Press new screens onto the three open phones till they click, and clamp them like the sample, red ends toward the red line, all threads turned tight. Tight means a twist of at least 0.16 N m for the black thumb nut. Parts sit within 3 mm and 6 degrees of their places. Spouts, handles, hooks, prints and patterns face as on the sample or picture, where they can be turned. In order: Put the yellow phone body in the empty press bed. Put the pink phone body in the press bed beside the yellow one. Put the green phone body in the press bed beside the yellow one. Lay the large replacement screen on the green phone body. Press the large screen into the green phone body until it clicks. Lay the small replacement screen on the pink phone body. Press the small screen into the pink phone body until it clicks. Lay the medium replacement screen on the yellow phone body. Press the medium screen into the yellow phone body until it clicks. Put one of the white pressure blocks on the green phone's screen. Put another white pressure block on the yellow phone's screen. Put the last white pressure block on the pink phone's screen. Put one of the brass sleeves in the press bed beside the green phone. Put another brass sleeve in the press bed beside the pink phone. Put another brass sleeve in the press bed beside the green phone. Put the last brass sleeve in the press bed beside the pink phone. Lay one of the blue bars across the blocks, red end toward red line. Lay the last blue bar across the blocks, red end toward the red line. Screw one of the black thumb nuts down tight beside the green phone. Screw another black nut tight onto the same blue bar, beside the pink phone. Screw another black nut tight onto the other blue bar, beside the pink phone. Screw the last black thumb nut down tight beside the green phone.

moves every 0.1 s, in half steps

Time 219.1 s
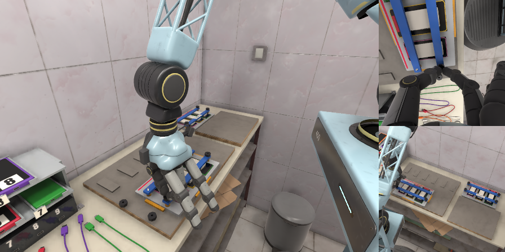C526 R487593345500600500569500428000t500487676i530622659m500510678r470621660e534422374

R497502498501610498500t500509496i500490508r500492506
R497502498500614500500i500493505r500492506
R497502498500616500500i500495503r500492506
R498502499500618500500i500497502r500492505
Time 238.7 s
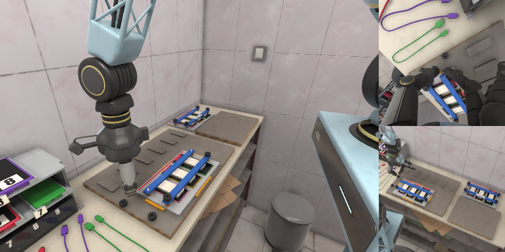C526 R461590347500600500453500588010t500482676i530624657m500515678r470625657e518421328

R480504501500464500500
R476514503500480500500
R471522499
R477518501
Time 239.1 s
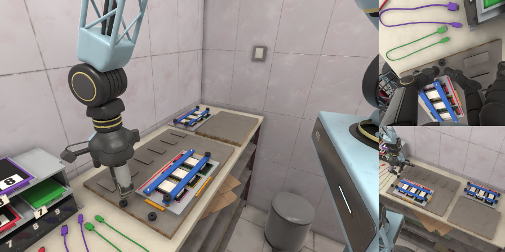C526 R456593347500600500442500581010t500482676i530624657m500515678r470625657e514424330

R492506502
hold
hold
R500506500499486502500
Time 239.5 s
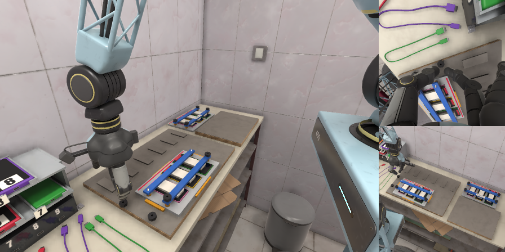C526 R456593347500600500442500581010t500482676i530624657m500515678r470625657e513425330

R500514500499468502500
R501520503500458500500
R500522500500456500500
R501526498500468500500
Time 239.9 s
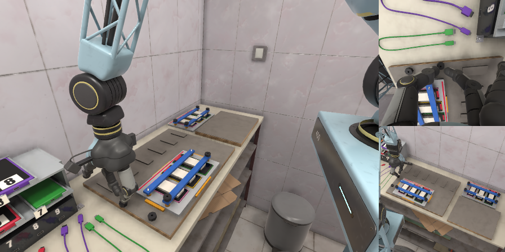C526 R456597347500600500421500561010t500482676i530624657m500515678r470625657e511427335

R500528500500484500500t500502500m500498500
R500520500t500505500m500495500
R500508500t500505500m500495500
Rt500505500m500495500
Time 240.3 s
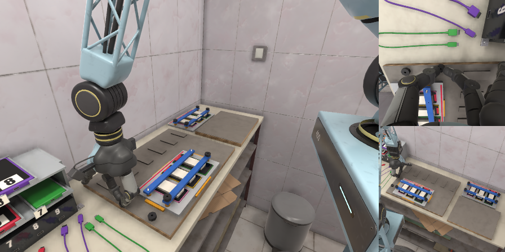C526 R456600347500600500418500558004t500485676i530624657m500512679r470625657e509430336

Rt500506499m500500499
Rt500502499m500496498
Rt500504498i500497503m500491496r500498502
Rt500505498i500494505m500489496r500495504
